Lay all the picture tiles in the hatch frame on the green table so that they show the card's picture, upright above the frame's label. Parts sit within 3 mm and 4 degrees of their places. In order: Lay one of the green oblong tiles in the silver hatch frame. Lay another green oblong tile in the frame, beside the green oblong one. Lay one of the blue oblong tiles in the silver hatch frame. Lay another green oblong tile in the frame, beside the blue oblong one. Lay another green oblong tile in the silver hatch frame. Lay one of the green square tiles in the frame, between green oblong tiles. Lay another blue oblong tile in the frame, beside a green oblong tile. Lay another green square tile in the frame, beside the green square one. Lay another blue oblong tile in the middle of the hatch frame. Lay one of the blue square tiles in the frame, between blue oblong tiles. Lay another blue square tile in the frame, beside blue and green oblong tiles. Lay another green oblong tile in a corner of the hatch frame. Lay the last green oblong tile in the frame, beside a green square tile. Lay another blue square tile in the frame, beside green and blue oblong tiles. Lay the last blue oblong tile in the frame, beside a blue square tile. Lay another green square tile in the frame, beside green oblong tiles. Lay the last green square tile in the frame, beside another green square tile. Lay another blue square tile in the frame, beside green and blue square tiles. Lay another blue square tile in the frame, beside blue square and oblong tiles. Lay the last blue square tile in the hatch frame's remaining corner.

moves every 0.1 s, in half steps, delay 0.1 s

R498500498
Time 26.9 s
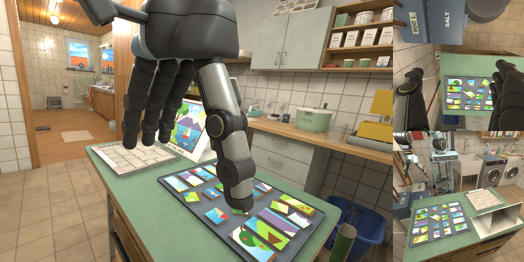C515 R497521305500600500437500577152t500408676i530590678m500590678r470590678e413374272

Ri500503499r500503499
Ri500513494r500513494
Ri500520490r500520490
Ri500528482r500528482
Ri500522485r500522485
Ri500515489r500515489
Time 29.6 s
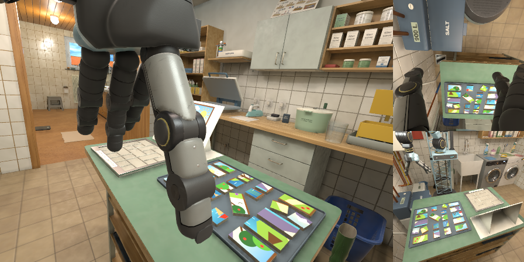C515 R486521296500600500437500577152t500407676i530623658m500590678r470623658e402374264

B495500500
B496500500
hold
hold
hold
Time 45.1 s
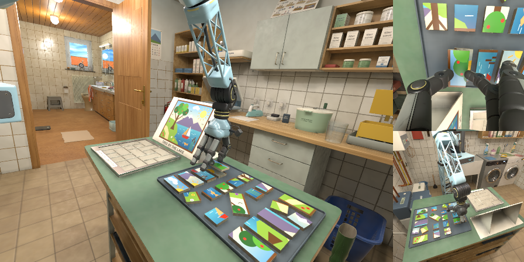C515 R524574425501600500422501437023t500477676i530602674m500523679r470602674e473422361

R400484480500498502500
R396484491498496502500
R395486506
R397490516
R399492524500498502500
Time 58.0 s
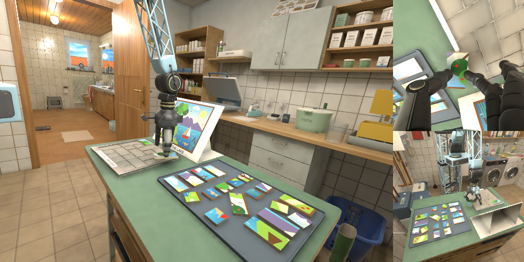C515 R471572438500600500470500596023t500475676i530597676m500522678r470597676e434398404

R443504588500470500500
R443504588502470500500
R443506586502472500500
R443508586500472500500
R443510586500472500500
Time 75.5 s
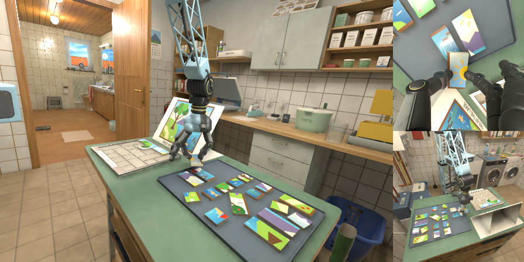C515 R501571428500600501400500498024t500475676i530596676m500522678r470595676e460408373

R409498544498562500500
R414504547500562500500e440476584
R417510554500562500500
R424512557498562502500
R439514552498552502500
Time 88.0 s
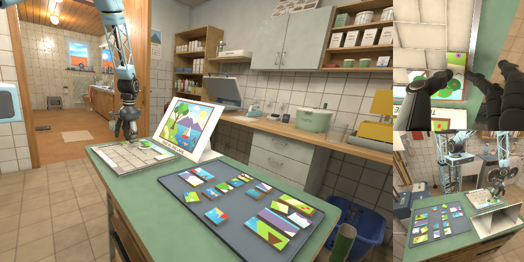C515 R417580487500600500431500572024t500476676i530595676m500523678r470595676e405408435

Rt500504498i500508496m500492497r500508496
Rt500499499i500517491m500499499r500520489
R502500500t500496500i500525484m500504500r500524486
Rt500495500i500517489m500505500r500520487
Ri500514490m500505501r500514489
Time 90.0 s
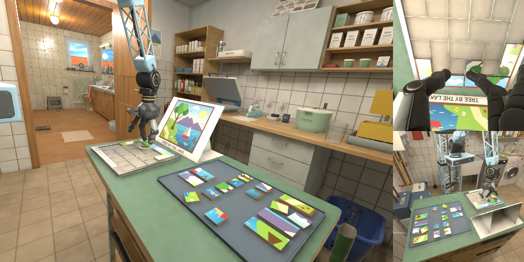C515 R454569458500600500432500574033t500471676i530625657m500527678r470625657e428398409

R603496417
R603498415500502500500e553502442
R603500415e551506442
R601502417500504500500e552510438
R603502419e552514436
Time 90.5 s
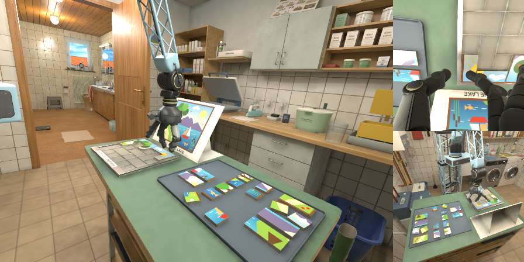C515 R481569435500600501434499575033t500471676i530625657m500527678r470625657e444399392

R603502417e552516436
R603504417500502498500e550520436
R601510417
R601512417498502498500
R603514417
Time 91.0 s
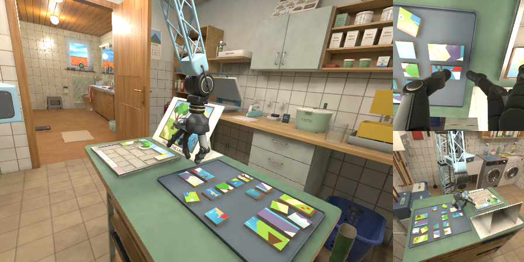C515 R509571413500600500435500576033t500471676i530625657m500527678r470625657e458405374

R599516420500504500500
R591520426
R577520439
R552518458
R531514475
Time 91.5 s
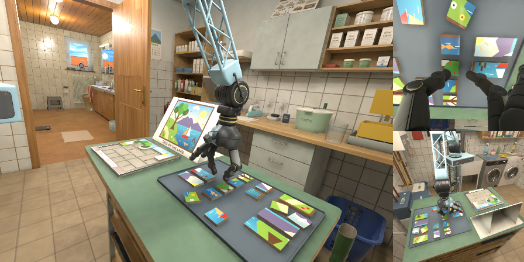C515 R531576395499600500436499577033t500471676i530625657m500527678r470625657e469416361

R514506489
R502502498500502498500
hold
hold
R498512498
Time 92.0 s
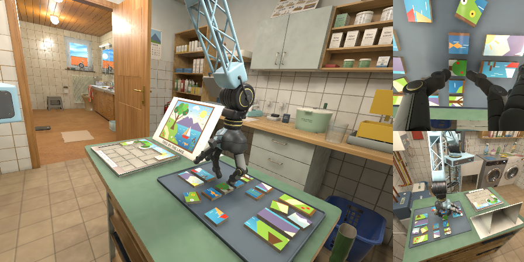C515 R533577394500600500437500578033t500471676i530625657m500527678r470625657e469416361

R498524498
R498526498
R500518500
R498512500
R500508500
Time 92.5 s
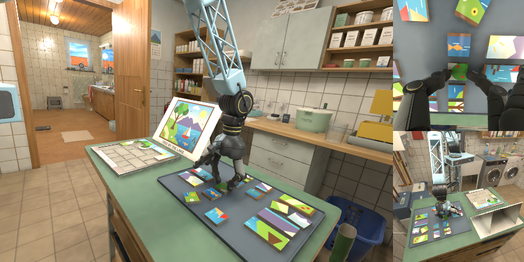C515 R533582393500600500437500578033t500471676i530625657m500527678r470625657e471420361

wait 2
Rt500501501m500498500
Rt500504501m500494500
Rt500507501m500491500
Rt500510500m500500499
Rt500504499i500499501m500494498r500499501
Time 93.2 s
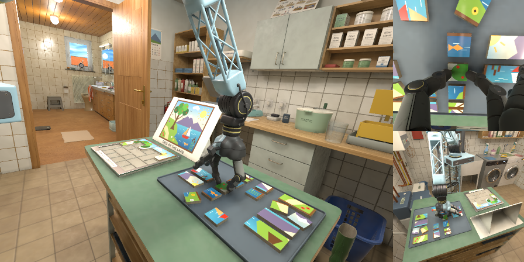C515 R533582394500600500437500578027t500474676i530625657m500524679r470625657e471420361

Rt500506498i500494505m500489497r500496504
Rt500507497i500493506m500484496r500493506
R498504500i500493506r500493506
Ri500492506r500492506
Ri500492506r500492506
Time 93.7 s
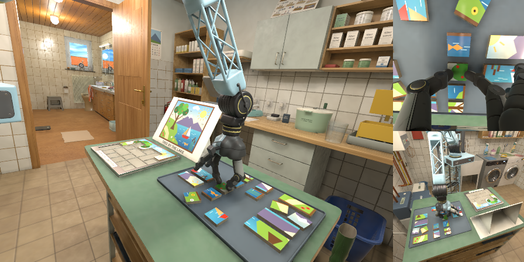C515 R533582394500600500437500578023t500476676i530618662m500523678r470618662e471420361

Ri500492506r500492506
Ri500492505r500492505
R500498498i500492505r500492505
R500492498i500492505r500492505
R500480500i500492505r500492505
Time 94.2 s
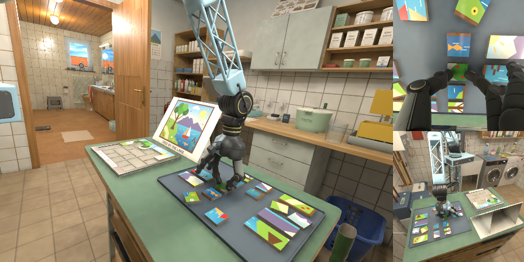C515 R533582393500600500437500578023t500476676i530606671m500523679r470606670e471419361

R496472501r500492504
R480474504500506500500
R463478510500512500500
R442480525500520500500r500497501
R427480540500528500500
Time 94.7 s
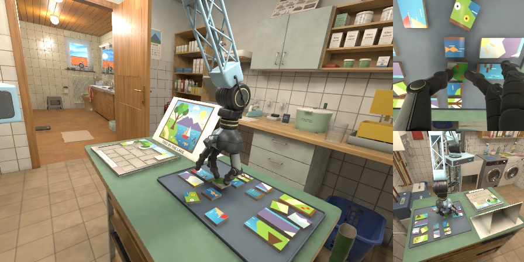C515 R527576395500600500442500581023t500476676i530599675m500523679r470597675e465412364

R417484550498530500500
R416486557498532502500
R417490561500532502500
R417492563500532500500
R418494564498532500500
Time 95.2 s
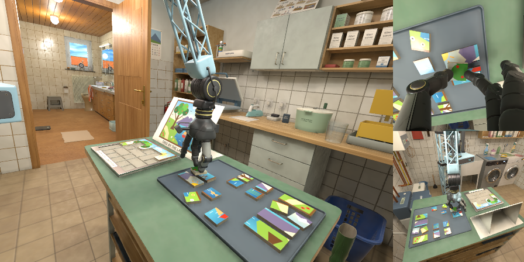C515 R508572408500600500465500594023t500476676i530599675m500523679r470595676e456404376

R418494566498532502500
R420496568500530502500
R422498566500530500500
R420498568500532500500e442490572
R423498570500532500500
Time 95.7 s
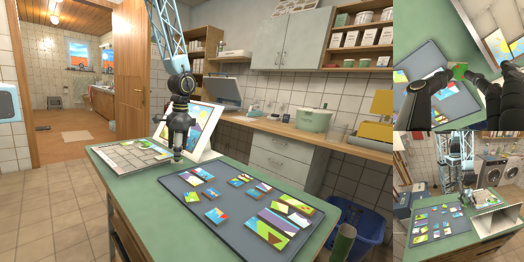C515 R484571427500600500498500600023t500476676i530599675m500523679r470595676e439398398

R423500570498532500500
R425500571498532500500
R426502573500532500500
R426502573500530500500
R427504571500530500500
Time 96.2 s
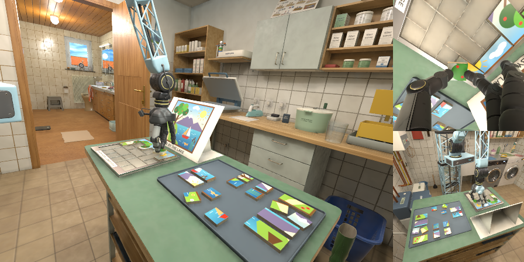C515 R463571447500600500529500596023t500476676i530599675m500523679r470595676e422398415

R428504575500532500500
R430506576500532500500
R431506578502532500500
R433510578502532500500
R437512577500530500500
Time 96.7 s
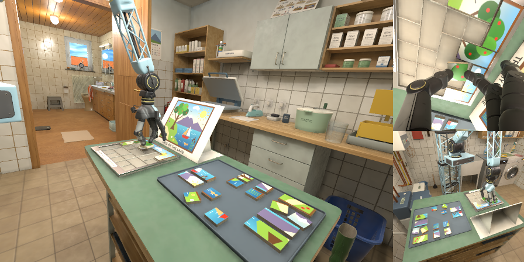C515 R444573467500600500556500583023t500476676i530599675m500523679r470595676e404402430

R449512568500526500500
R463510555502520500500
R479508535502514500500
R488506523500508500500
R496504511
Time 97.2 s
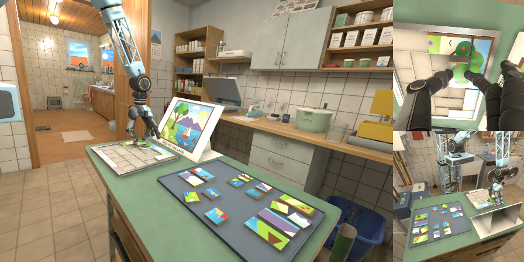C515 R433576482500600500571500570023t500476676i530599675m500523679r470595676e394407438

hold
hold
hold
R498506500
R498512502
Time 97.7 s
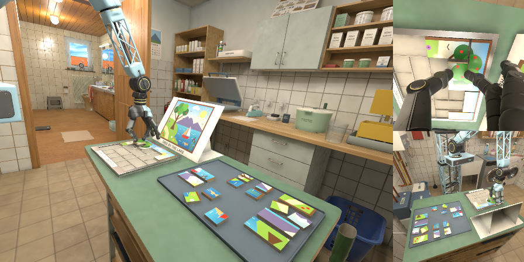C515 R433576483500600500572500570023t500476676i530599675m500523679r470595676e394407438

R498514502
R500512500
R500510498
R500508498i500501499
R500504500t500505498i500507496m500490496r500507497
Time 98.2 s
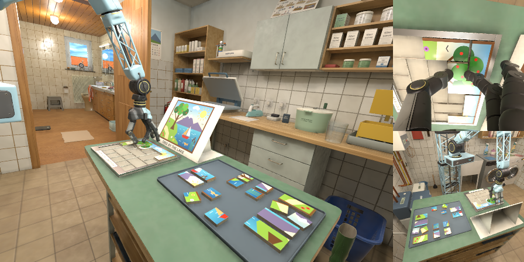C515 R432580483500600500572500570023t500476676i530599675m500523679r470595676e395410440

Rt500499499i500514491m500498498r500520489
Rt500495500i500523484m500504499r500522486
Rt500495500i500519486m500505500r500520486
Rt500495500i500513489r500514489
Rt500498500
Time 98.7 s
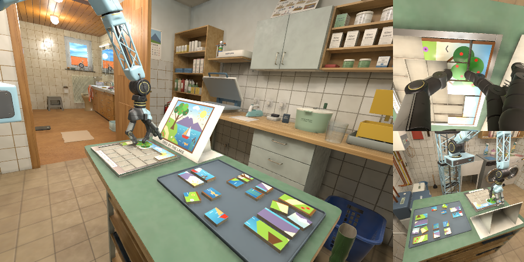C515 R433580483500600500572500570030t500472676i530621660m500526678r470618662e395410440

hold
hold
Ri500501500
hold
hold
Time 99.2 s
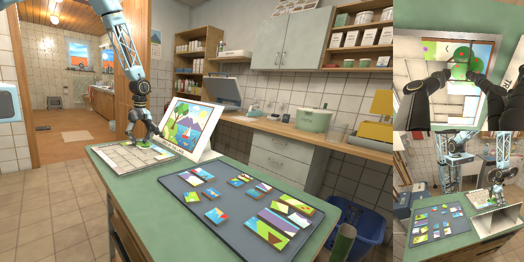C515 R433580483500600500572500570033t500471676i530626656m500527678r470624657e395410440

R500492500
R501482496
R516470480500502500500
R535464462
R560464436e536466458
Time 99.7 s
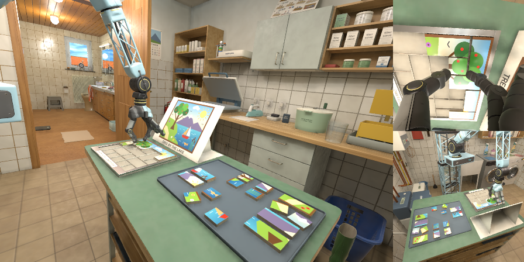C515 R435575480501600500572500569033t500471676i530625657m500527678r470624657e395407438

R578470414500502502500e551468450
R588478406e565474447
R590486403500502500500
R589492401
R589494401500502500500
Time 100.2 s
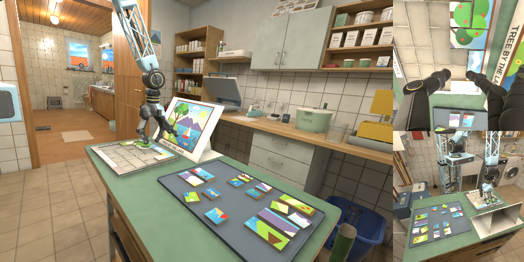C515 R459569454500600500573500568033t500471676i530625657m500527678r470625657e413398421

R589498401500504500500
R589502401
R588506404498502500500
R590508403
R590514403500504500500
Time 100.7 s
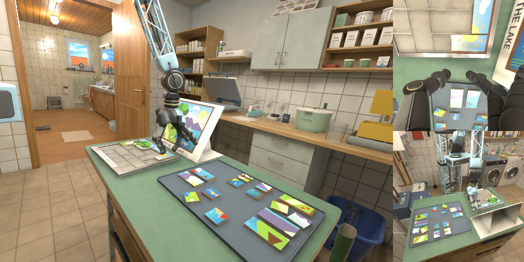C515 R483570428500600500575500567033t500471676i530625657m500527678r470625657e433399406

R586518404
R578522414
R564524427500502498500
R547522451
R526516470
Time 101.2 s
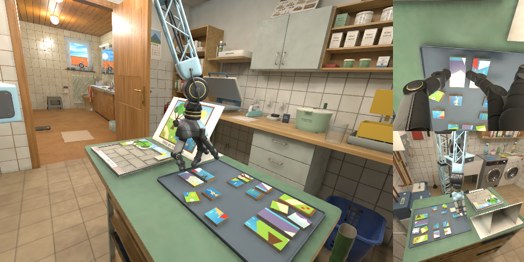C515 R502575408500600500576500565033t500471676i530625657m500527678r470625657e447403394

R512508487
hold
hold
hold
hold
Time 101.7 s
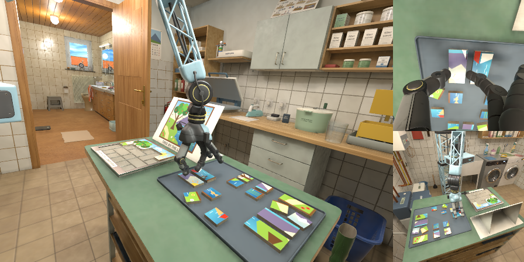C515 R504577405500600500576500565033t500471676i530625657m500527678r470625657e450406392

R498512502
R497524503
R498526502
R500520500
R500512500500500500500
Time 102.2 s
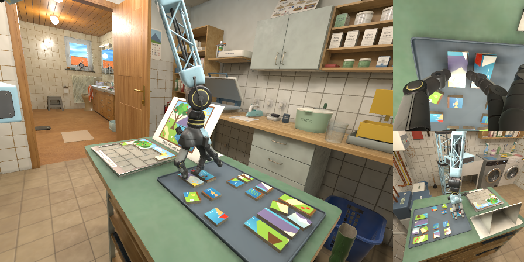C515 R504581406500600500576500565033t500471676i530625657m500527678r470625657e452408393

R498506500
hold
Rt500502500m500498500
R500502500t500505500m500494500
Rt500509500m500491500
Rt500505500m500496500
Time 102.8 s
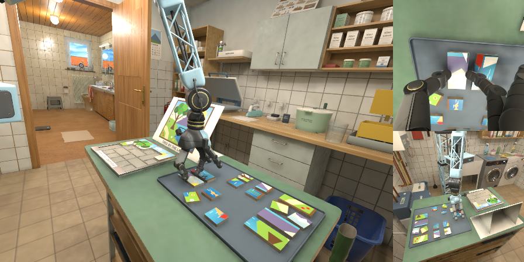C515 R504582406500600500576500565028t500473676i530625657m500525679r470625657e452409394

Rt500504499i500499501m500493498r500498501
Rt500507498i500495504m500488496r500493505
Rt500508497i500491508m500486495r500493506
Rr500492506
Ri500492506r500492506
Ri500492506r500492506
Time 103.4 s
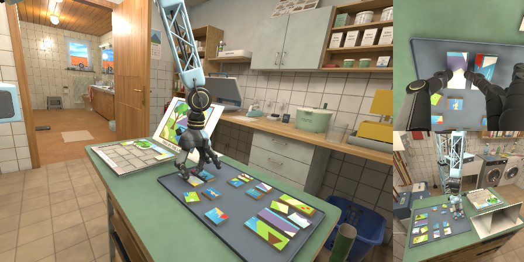C515 R504582406500600500576500565024t500476676i530617664m500522678r470616664e452409393

Ri500492506r500492505
Ri500492505r500492505
R498498500i500495503r500492505
R498490500i500498501r500492505
R500480500i500496502r500492504
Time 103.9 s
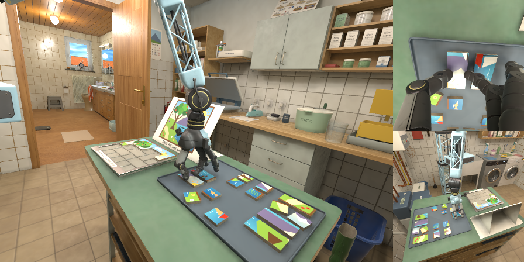C515 R503582406500600500576500565023t500476676i530606671m500522678r470605671e452409393

R498472500500498500500r500492504
R490468508500486500500e477478505
R476470521500472500500i500496502r500496502e473476506
R455474540500456500500
R440476554500442500500i500496502
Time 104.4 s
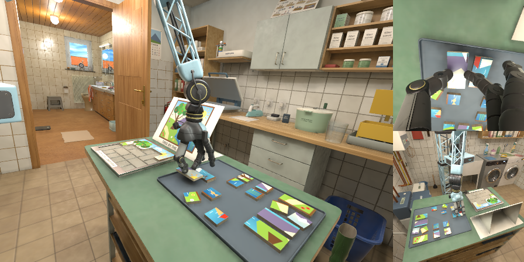C515 R500574409500600500566500575023t500476676i530601674m500522678r470595676e446402394

R430482564498434500500
R425488569498432500500i500497501
R423494570500432500500
R424496567500432502500i500497501
R422500568500430502500
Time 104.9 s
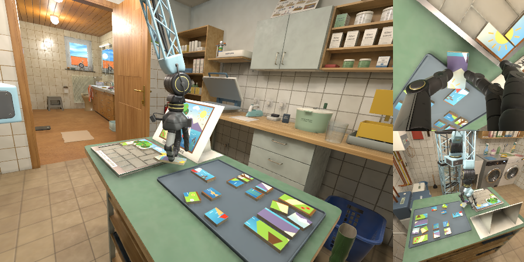C515 R480571427501600500509500600023t500476676i530597675m500522678r470595676e437397399

R423504570500430500500
R425508569500432500500
R426512567500434502500
R438516554500442502500
R452516543502454502500
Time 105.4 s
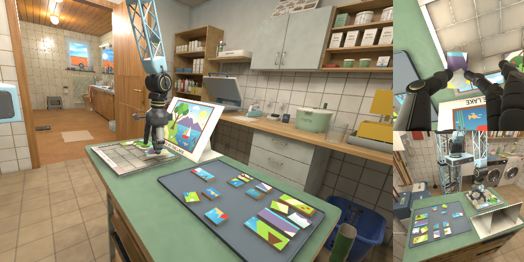C515 R460573445500600500447500585023t500476676i530596676m500522678r470595676e431399407

R469512529502470500500
R483508516500482500500
R491504506
hold
R500500500
